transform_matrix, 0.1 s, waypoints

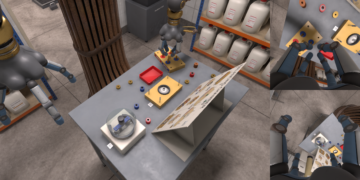R 412 -628 372, 0 0 -100, 10 99 0, 195, tips 0 -110 179, 109 0 179, 0 109 179, -109 0 179. L 459 54 129, 1 -1 -100, 94 -35 1, 30, tips 0 25 178, 24 0 178, 0 -25 178, -25 0 178. Base. Camera 868 -687 816, -43 46 -78, 76 65 -5
right matrix: -0.995 0.102 0.000 0.412 0.102 0.995 0.001 -0.628 0.000 0.001 -1.000 0.372; gripper: 0.195; thumb: 0.000 -0.110 0.179; index: 0.109 0.000 0.179; middle: 0.000 0.109 0.179; ring: -0.109 0.000 0.179
left matrix: 0.353 0.935 0.006 0.459 0.935 -0.353 -0.010 0.054 -0.007 0.009 -1.000 0.129; gripper: 0.030; thumb: 0.000 0.025 0.178; index: 0.024 0.000 0.178; middle: 0.000 -0.025 0.178; ring: -0.025 0.000 0.178
base: 0.000 0.000 0.000

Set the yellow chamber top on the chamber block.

right matrix: -0.995 0.102 -0.001 0.412 0.102 0.995 0.000 -0.627 0.001 0.000 -1.000 0.373
left matrix: 0.386 0.923 -0.002 0.436 0.923 -0.386 -0.004 0.096 -0.005 0.000 -1.000 0.109; gripper: 0.032; thumb: 0.000 0.026 0.179; index: 0.026 0.000 0.179; middle: 0.000 -0.026 0.179; ring: -0.027 0.000 0.179
